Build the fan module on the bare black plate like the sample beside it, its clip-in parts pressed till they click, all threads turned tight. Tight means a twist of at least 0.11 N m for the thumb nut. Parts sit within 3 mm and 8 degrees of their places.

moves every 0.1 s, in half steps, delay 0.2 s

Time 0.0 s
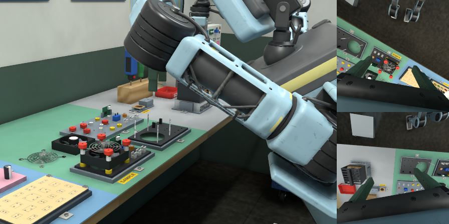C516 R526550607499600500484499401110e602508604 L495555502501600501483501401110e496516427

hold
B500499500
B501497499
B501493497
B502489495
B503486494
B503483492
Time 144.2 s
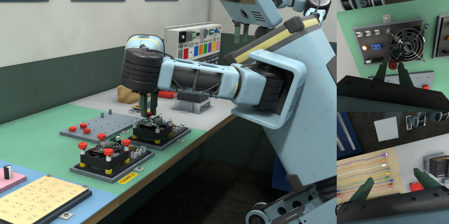C516 R582550720499600500455499411110e654508694 L486599579501600500444500417029e484545502

L500500500500380500500
L500500500502380500500e503490497
L500500500502378500500
L500500500500378500500e502488499
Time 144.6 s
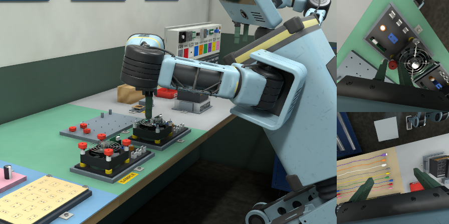C516 R582550720499600500455499411110e654508694 L486599579501600501529500404029e485543502

L500500500500378500500
L500498500500380500500e502488499
L500500500500380500500
L500500500500378500500e503484503
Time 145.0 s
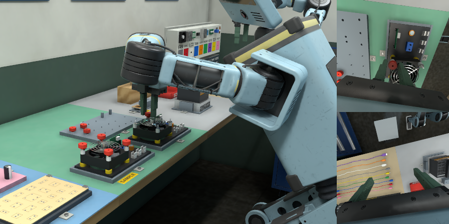C516 R582550720499600500455499411110e654508694 L486599579500600501593500464029e485541502

L500502500500378500500
L500498500500378500500
L500498500500378500500e502490500
L500500500500380500500
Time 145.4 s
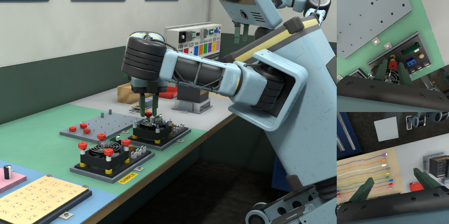C516 R582550720499600500455499411110e654509694 L486599579501600500586499550029e486538502

L500500500500380500500e504484501
L500502500500378500500
L500500500500378502500
L500500500500380500500e504484499
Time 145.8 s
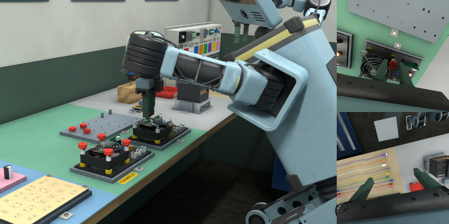C516 R582550720499600500455499411110e654508694 L486599579501600501515499599029e486535503

L500498500502380500500
L500500500500394500486
L500500500500478500500e501496504
L498500500500568500500
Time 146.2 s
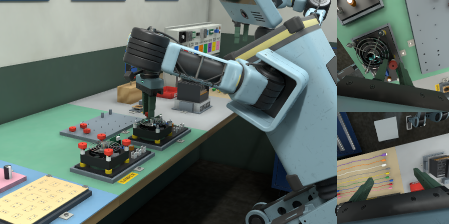C516 R582550720499600500455499411110e654508694 L486599579500600501435500576024e487533503

L500500500500612500500
L500500500500620500500e496514499
L500500500500622500500
L500500500500622500500e498508500
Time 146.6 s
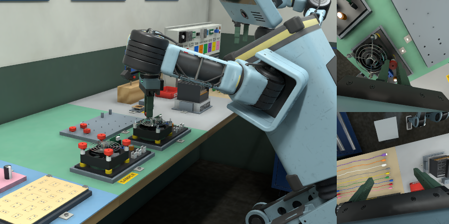C516 R582550720499600500455499411110e654508694 L486599579501600501496499600020e486535503

L500500500500622500500
L500500500500622500500
L500500500500622500500e498510501
L500500500500620500500
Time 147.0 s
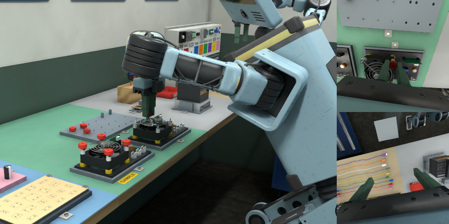C516 R582550720499600500455499411110e654508694 L486599579501600501576499566020e486538502

L500500500500620500500
L500500500500622500500e498510500
L502500500500622500500
L502500500500622500500
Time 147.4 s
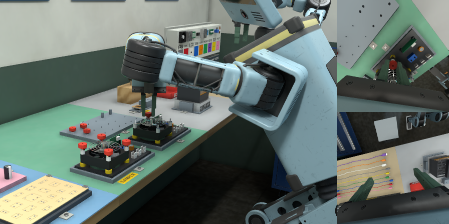C516 R582550720499600500455499411110e654508694 L486599579501600501598499482020e485540502

L500500500500622500500e498510500
L502500500500622500500
L502500500500620500500
L502500500500620500500e498510500
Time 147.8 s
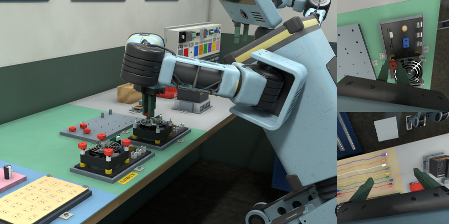C516 R582550720499600500455499411110e654508694 L486599579500600501547500412020e485542502

L502500500500622500500
L502500500500622500500e499506504
L502500500498622500500
L502500500498622500500
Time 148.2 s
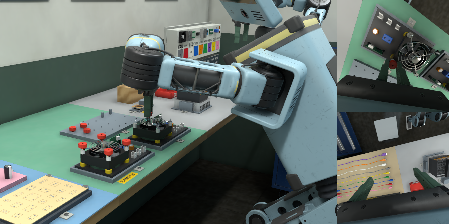C516 R582550720499600500455499411110e654508694 L486599579500600501461501408020e484545502

L500500500500622500500e500504502
L500500500500612500500
L502500500500570500500
L502500500500526500500
